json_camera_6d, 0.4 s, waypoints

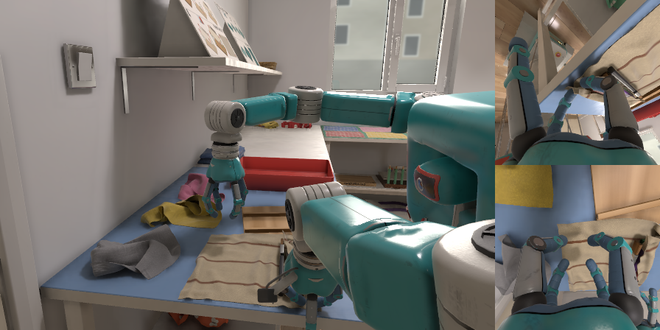R -50 103 794, -1 97 24, 57 21 -80, 44, tips 0 -29 123, 29 0 123, 0 28 123, -28 0 123. L 105 225 569, 8 78 62, -98 -4 18, 12, tips 0 14 121, 84 0 118, 0 -11 120, -85 0 117. Base. Camera 371, 0 -97 -24
{"right": {"position": [-0.050, 0.103, 0.794], "rotation": [0.823, -0.133, 0.553, 0.569, 0.206, -0.796], "gripper": 0.044, "thumb": [0.000, -0.029, 0.123], "index": [0.029, 0.000, 0.123], "middle": [0.000, 0.028, 0.123], "ring": [-0.028, 0.000, 0.123]}, "left": {"position": [0.105, 0.225, 0.569], "rotation": [-0.165, 0.622, -0.766, -0.983, -0.041, 0.178], "gripper": 0.012, "thumb": [0.000, 0.014, 0.121], "index": [0.084, 0.000, 0.118], "middle": [0.000, -0.011, 0.120], "ring": [-0.085, 0.000, 0.117]}, "base": [0.000, 0.000, 0.000]}

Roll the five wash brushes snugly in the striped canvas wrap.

{"right": {"position": [-0.050, 0.103, 0.794], "rotation": [0.823, -0.133, 0.553, 0.569, 0.206, -0.796], "gripper": 0.044, "thumb": [0.000, -0.029, 0.123], "index": [0.029, 0.000, 0.123], "middle": [0.000, 0.029, 0.123], "ring": [-0.029, 0.000, 0.123]}, "left": {"position": [0.105, 0.225, 0.570], "rotation": [-0.165, 0.622, -0.766, -0.983, -0.041, 0.178], "gripper": 0.025, "thumb": [0.000, 0.019, 0.123], "index": [0.095, 0.000, 0.109], "middle": [0.000, -0.019, 0.123], "ring": [-0.096, 0.000, 0.109]}, "base": [0.000, 0.000, 0.000]}
